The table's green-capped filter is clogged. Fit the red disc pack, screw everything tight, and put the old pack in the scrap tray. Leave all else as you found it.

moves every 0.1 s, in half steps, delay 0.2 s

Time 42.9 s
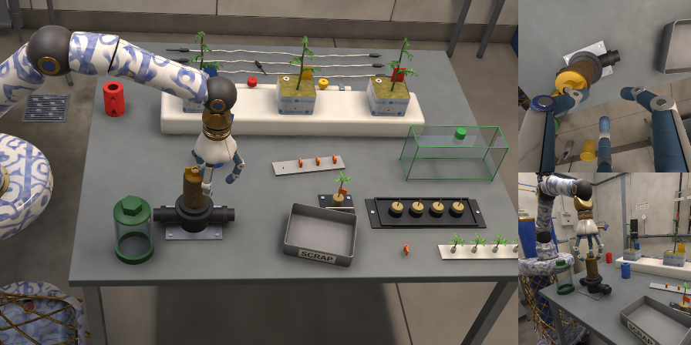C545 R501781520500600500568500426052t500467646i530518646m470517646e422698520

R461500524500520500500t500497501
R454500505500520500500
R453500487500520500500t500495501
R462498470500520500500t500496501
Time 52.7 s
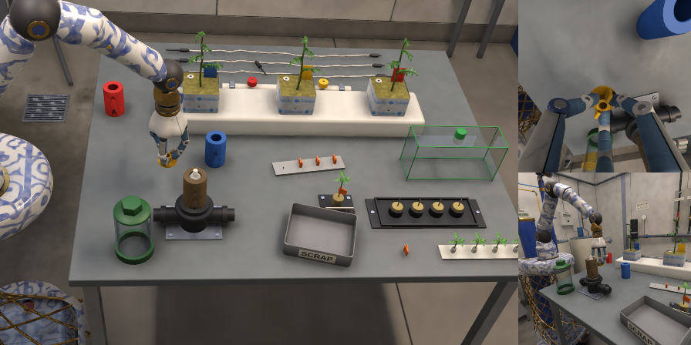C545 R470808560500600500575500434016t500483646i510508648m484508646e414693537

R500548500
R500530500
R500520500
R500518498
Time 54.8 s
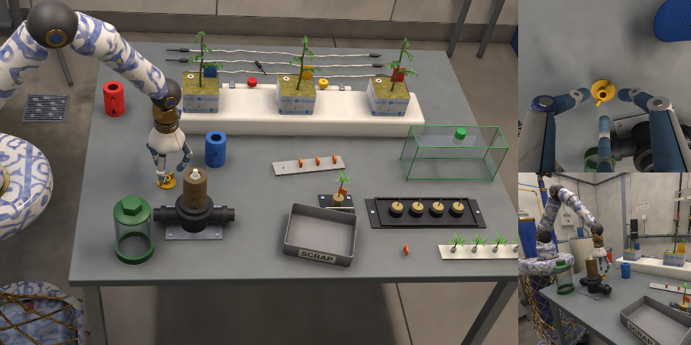C545 R470812560500600500575500434060t500461646i531519647m467519646e415694536

R518400471
R527404457i501500500
R531410446
R536414440
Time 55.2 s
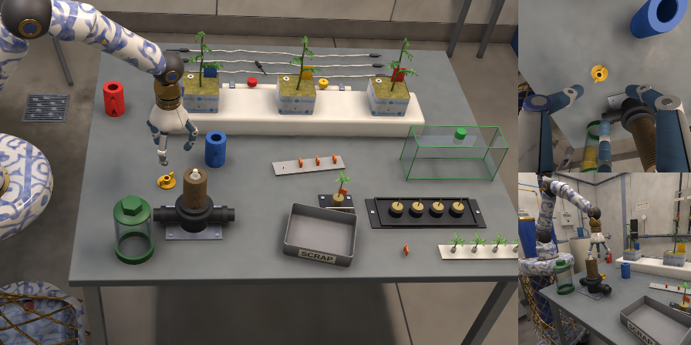C545 R473791554501600500575500434070t500457647i537522647m463522647e406687531

R538428436
R540450432
R544474426
R544492426
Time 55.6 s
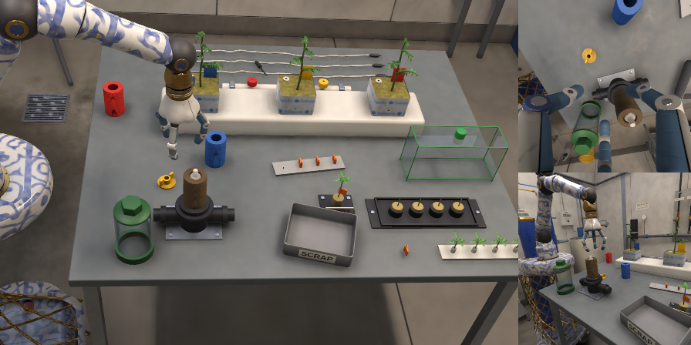C545 R481776541500600501575500434070t500457647i537521647m463522647e405686526

R538508436
R527522455
R515536477
R507552490
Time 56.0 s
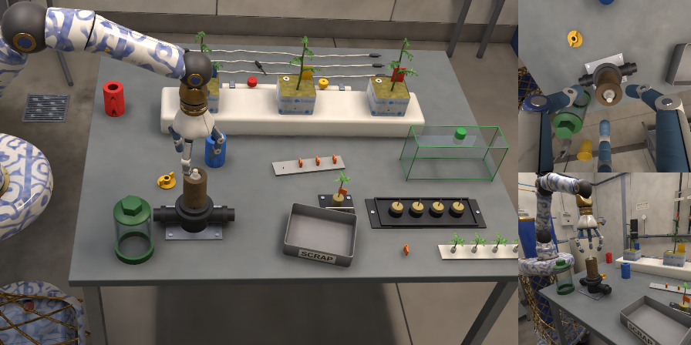C545 R489777528500600501575501434070t500457647i537521647m463522647e411689522

R500558498
R500554500
R500538502
hold
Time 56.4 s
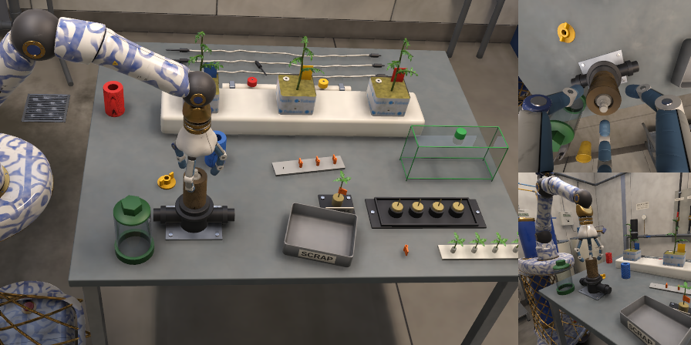C545 R490788527500600500575500434070t500457647i537521647m463522647e415692522

hold
hold
hold
R500500500t500503500i497498500m502498500
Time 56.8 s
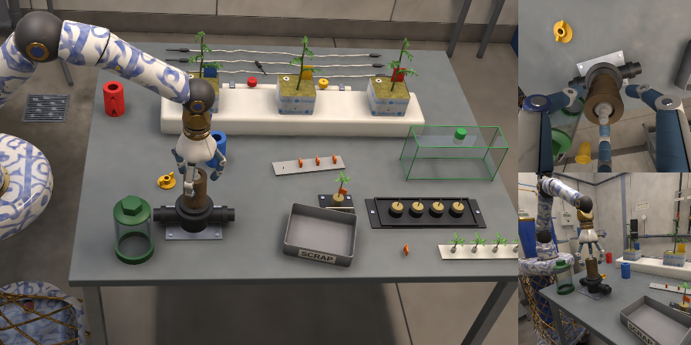C545 R490790527500600500575500434070t500457647i537521647m463522647e416693522

Rt500505500i496497500m504497500
Rt500505500i496497500
Rt500505500i495497500m504498500
Rt500505500i495498500m504498500
Rt500505500i495498500m504498500
Rt500505500i495497500m504498500
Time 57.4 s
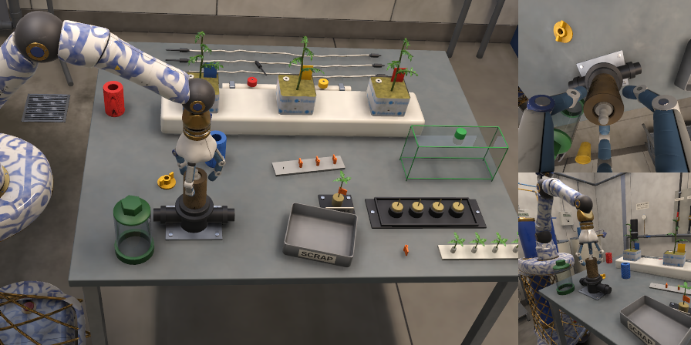C545 R490790527500600500575500434058t500463647i532518647m467519647e416693522

Rt500501500i495497500m504498500
Rt500499500i495497500m504498500
R500500498t500501500i499499500m501500500
Rt500514496i485491494m515492495
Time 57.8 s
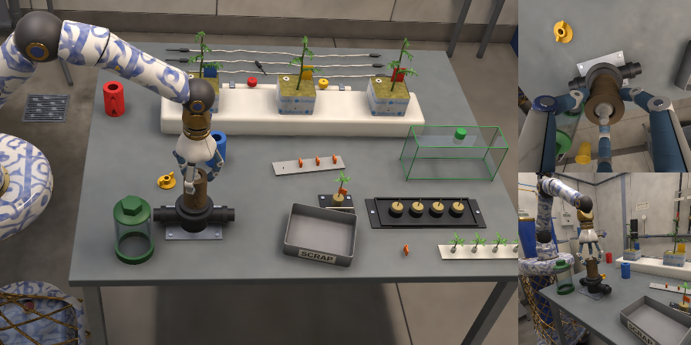C545 R490790527500600500575500434049t500466647i527515647m471516647e416693522

Rt500527490i471484484m529484485
R500496500t500534483i462479473m537478475
R500476500t500532484
R500452498i462480475
R500432498i463480475
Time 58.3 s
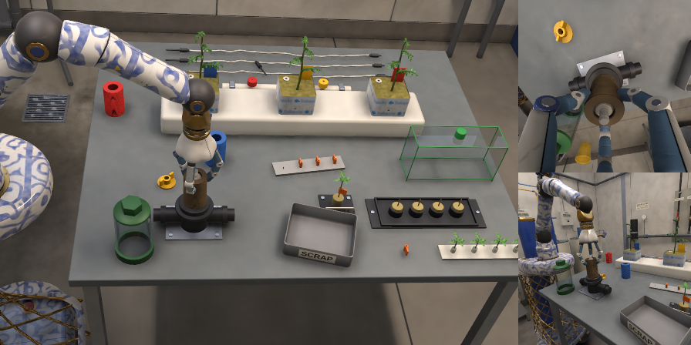C545 R490789527500600500575500434044t500469646i525514646m474516646e415692522

R500424498
R500422498
R500422500
R500426500
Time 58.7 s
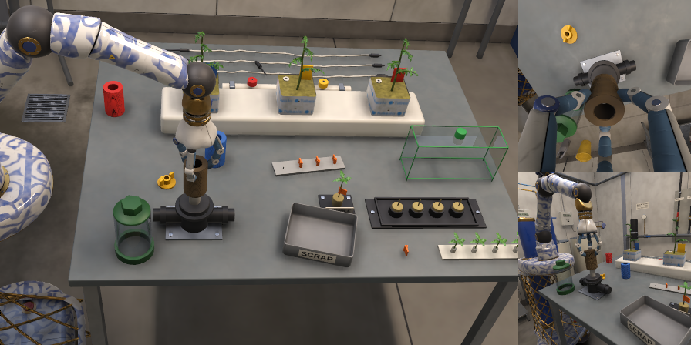C545 R490776527500600500575500434044t500470646i525514646m474516646e411689522

R498430500
R490448503
R479468509
R459486518t500530485i462481475m536476476
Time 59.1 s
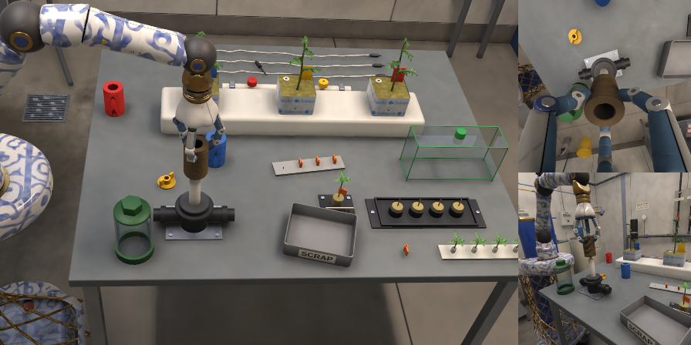C545 R490761527500600500575500434044t500470646i525514646m474516646e408687522

R438498526
R420510535
R412522539
R414540537
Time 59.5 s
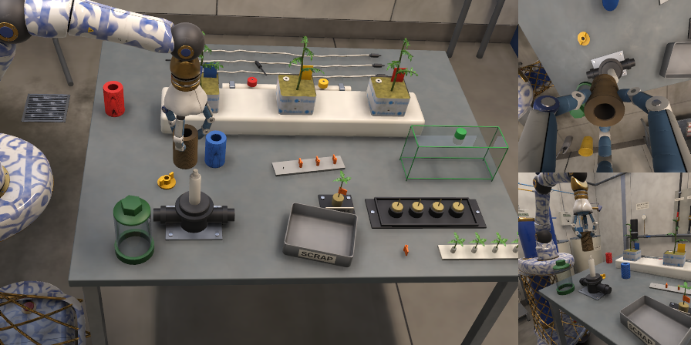C545 R479759531501600500575500434044t500470646i525514646m473516646e397681524

R418556535
R424564534
R424568534
R426570532
